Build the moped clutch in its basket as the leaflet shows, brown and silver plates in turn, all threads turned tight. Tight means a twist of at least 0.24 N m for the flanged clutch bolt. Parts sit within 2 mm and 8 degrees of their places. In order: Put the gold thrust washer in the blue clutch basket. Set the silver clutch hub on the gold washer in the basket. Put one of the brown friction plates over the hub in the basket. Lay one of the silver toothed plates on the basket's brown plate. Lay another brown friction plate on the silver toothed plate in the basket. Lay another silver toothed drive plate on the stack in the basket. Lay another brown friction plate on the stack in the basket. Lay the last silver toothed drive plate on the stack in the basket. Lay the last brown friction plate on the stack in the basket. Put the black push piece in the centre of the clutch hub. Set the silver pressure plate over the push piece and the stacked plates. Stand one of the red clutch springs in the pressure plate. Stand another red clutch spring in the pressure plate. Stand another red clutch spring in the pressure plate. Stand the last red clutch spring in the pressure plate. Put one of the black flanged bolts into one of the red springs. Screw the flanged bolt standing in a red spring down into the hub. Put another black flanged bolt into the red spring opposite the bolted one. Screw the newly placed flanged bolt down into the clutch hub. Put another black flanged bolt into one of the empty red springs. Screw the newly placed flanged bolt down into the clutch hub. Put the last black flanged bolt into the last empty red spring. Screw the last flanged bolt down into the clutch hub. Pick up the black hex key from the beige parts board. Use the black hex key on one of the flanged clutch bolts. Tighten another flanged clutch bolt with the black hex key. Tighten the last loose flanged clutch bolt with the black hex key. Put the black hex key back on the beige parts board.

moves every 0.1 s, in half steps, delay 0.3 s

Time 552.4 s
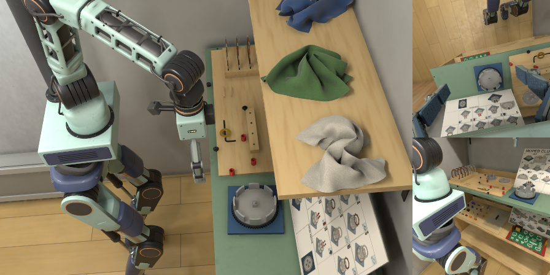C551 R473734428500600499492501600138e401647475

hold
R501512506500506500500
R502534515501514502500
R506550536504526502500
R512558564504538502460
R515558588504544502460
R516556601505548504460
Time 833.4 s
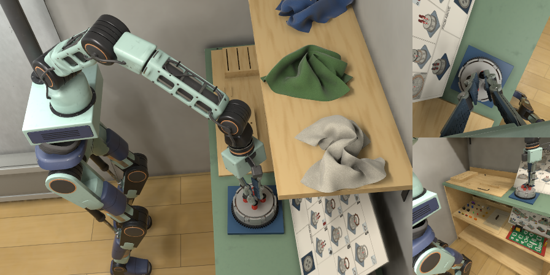C551 R507782428511599490425502434015e426682472

hold
hold
R499502498
R498506497
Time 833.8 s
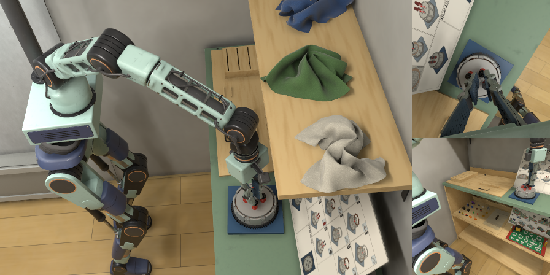C551 R507783428509599494427502432015e427685470

R498512497
R497516499500500500485
R498512501
hold
hold
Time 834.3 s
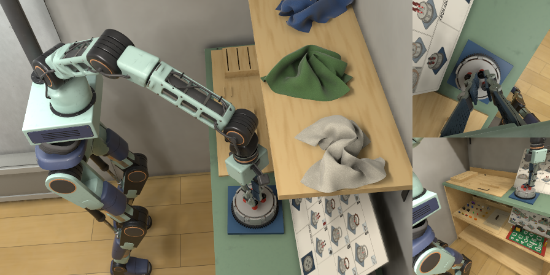C551 R506785427509599494427502432015e427685469

hold
hold
R500502500502508499500
R500502500505548497500
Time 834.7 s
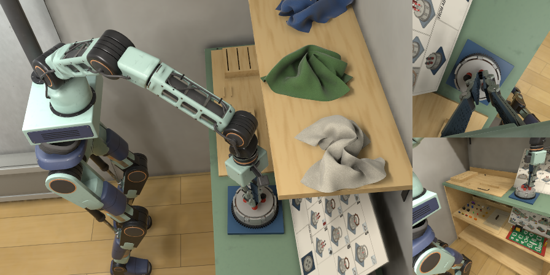C551 R506785428509599494427502432009e427685469

R500502500510592496500
R501502502511614495500
R501502502510616494500
R500502500510618494500
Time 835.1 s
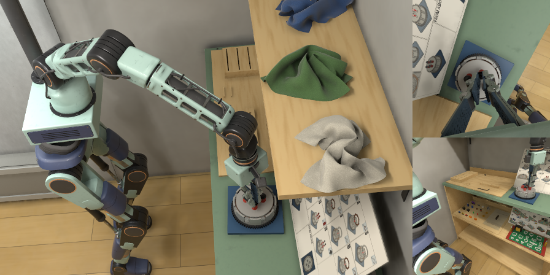C551 R506785427509599494412505452009e428685471

R500502500511618495500
R500502500511616495500
R500502500510618494500e518500529
R500502500510618494500
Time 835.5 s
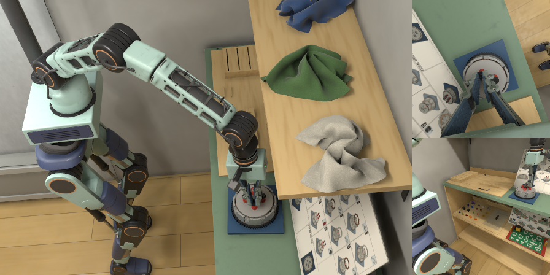C551 R506785428509599494408511537009e431685476

R498502501510616494500
R498502501511618495500
R498502501511618495500
R498504501511618495500
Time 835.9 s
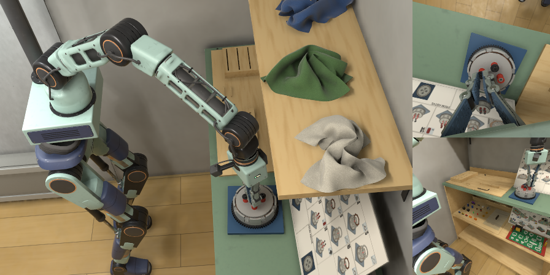C551 R507785427509599494471508595009e434685482

R499502503511616495500
R499502503511616495500
R499502503511618495500
R499502503510618494500
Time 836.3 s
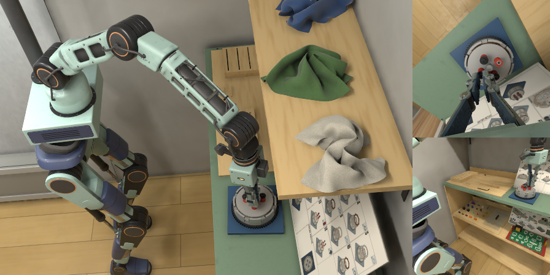C551 R506785427509599494555500583008e438686486

R499502503512616493500
R499502503512618493500
R502502503513616494500
R502502503510616494500e517516523
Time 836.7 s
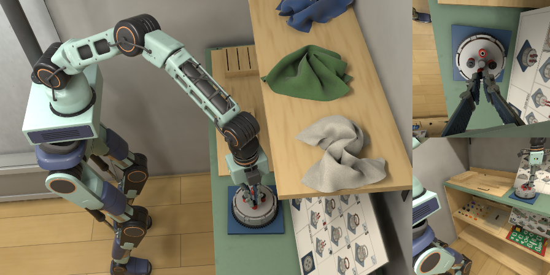C551 R506785427509599493599492510009e441688491

R502502503510618494500
R501502502510618494500
R501502502510618494500
R501502502510618494500
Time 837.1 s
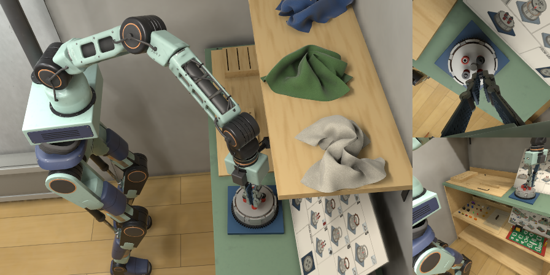C551 R506785427509599494570490429009e444691495

R501500502510618494500
R501500502510616494500
R500500500510610494500e512518516
R500500500507568496500
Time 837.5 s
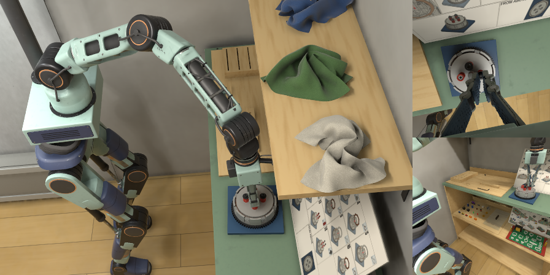C551 R506786428509599494489495401008e446694498

R500500500502524499500
hold
hold
R500500500500500500510
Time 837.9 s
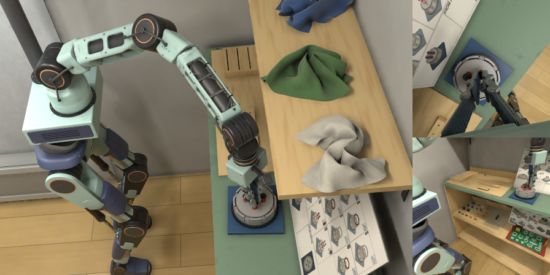C551 R506786428509599494432502426008e448697501

R500500500500500500507
hold
hold
R499500498500492500500
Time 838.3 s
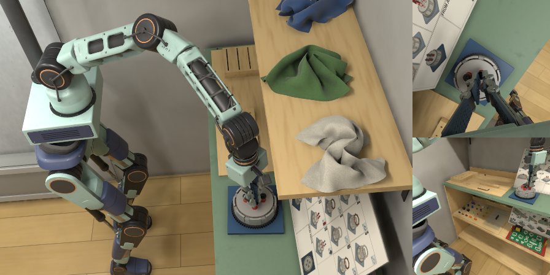C551 R506786428509599494432502427014e448697501

R499498498495450503500
R500498500492406505500
R500498500490386506500
R500498500490382506500
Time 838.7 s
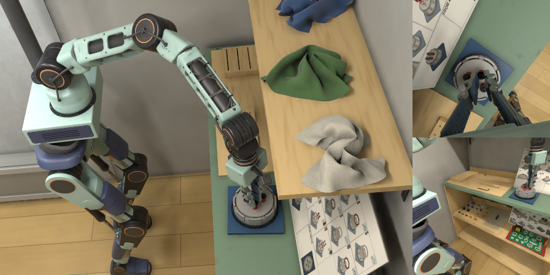C551 R506785428509599494444500417015e448696500

R500500500490380506500
R500500500489382505500e493488485
R500500500489382505500
R500500500490380506500
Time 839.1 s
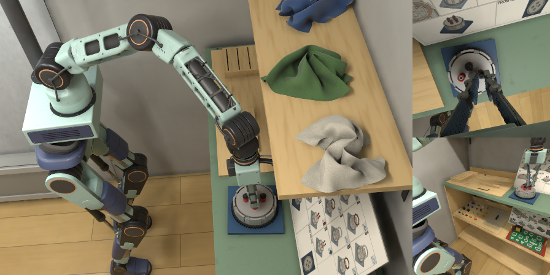C551 R506785428509599494529492404015e445692496

R500500500490382506500
R500500500490382506500
R500500500490382506500
R500500500490382506500
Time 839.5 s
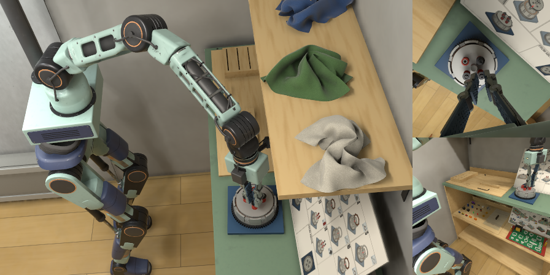C551 R506785428509599494592489463015e442689493

R500500500490382506500
R500500500492382505500
R500500500492382505500
R499500498490380506500
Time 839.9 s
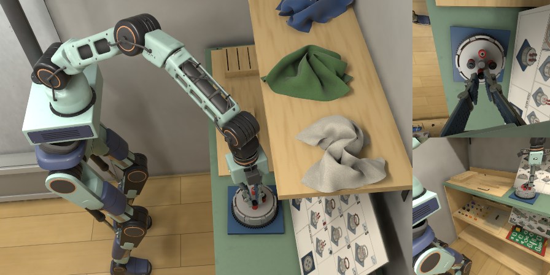C551 R506785428509599494587495549015e439687488

R500500500489382505500
R500500500489382505500e488494484
R500500500490382506500
R501500502490382506500
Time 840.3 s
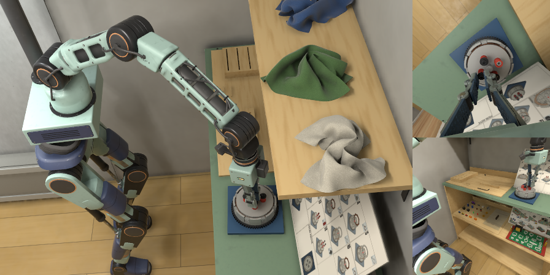C551 R506785428509599494516504599015e436685483

R499500498490382506500
R500500500489382505500
R500500500489382505500
R500500500490382506500
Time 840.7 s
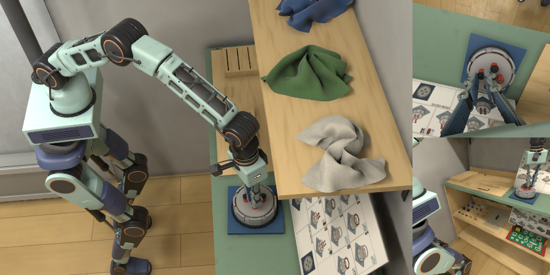C551 R506785427509599494433510574015e433685479

R500500500490382506500
R500502500490382506500
R500500500490382506500
R500500500492388505500
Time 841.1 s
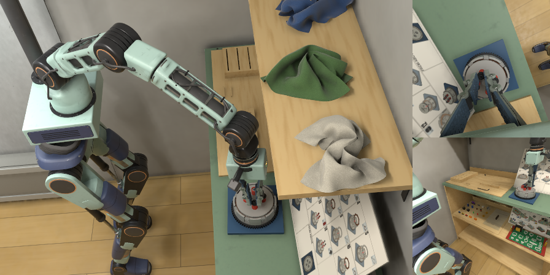C551 R506785427509599494401509493015e429685473

R500500500495432503500
R500500500497476499500
hold
hold
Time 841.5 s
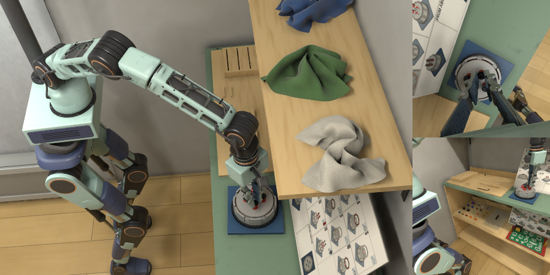C551 R506785427509599494431502428015e427686469

R499502498
R499502498501502502485
hold
R500500500500500500500
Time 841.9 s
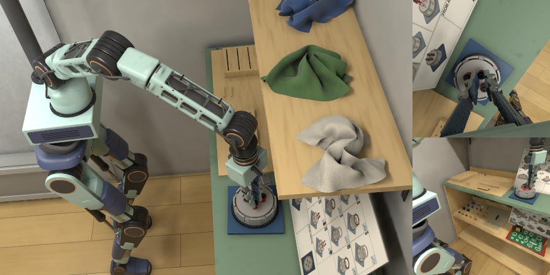C551 R506786427509599494432502427015e426685469

hold
hold
hold
R498500501500508500500
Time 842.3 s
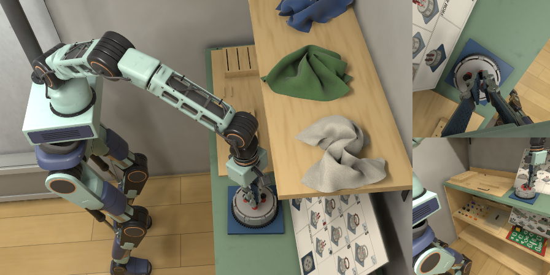C551 R506786427509599494432502427008e427686469

R498500501503550498500
R500500500510594496500
R500500500511614495500
R500500500511618495500
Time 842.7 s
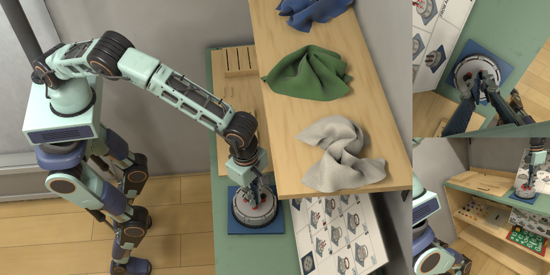C551 R506786427509599494421504439008e427685470

R501500502510618494500
R501500502510618494500e517496532
R501502502510618494500
R500502500510618494500
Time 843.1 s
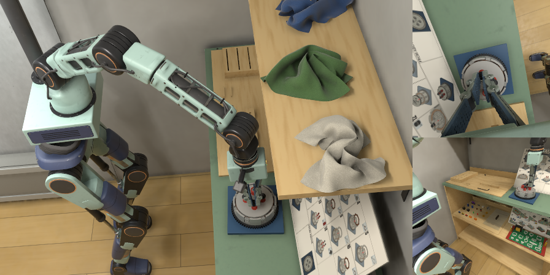C551 R506786427509599494403510521008e430685474

R500502500510618494500
R500502500511620495500
R500502500511618495500
R498502501510620494500
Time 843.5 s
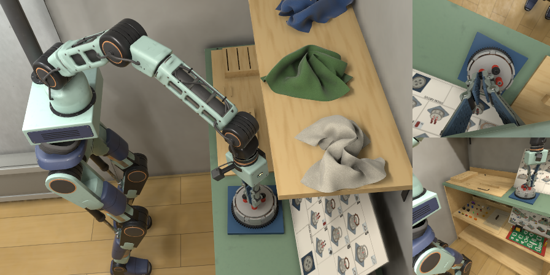C551 R506786427509599494456509590008e434685480

R498502501510618494500
R498502501511618495500
R498502501511620495500
R499502503511618495500
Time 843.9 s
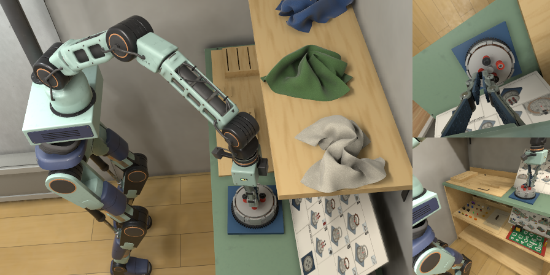C551 R506786427509599494542501591008e437686485

R499502503510618494500
R501502502510620494500
R501502502510618494500
R501502502510618494500
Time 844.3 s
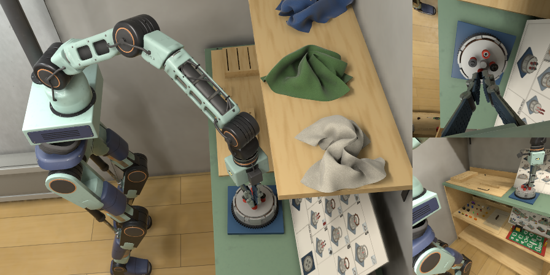C551 R506786427509599494597493523008e440688490

R501502502512620493500
R501502502512618493500e516516521
R501502502510618494500
R501502502510618494500
